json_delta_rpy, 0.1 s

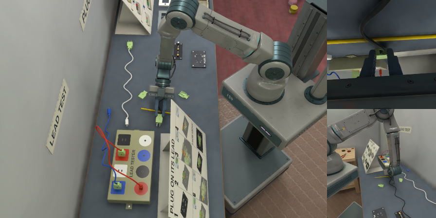R 407 -237 27, 53 55 -64, -72 69 0, 20. Base. Camera 844 381 1238, -32 -44 -84, -80 60 -1

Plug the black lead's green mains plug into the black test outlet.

{"arm": {"position": {"x": 2.0, "y": 0.3, "z": 10.2}, "grip": 0.01}}
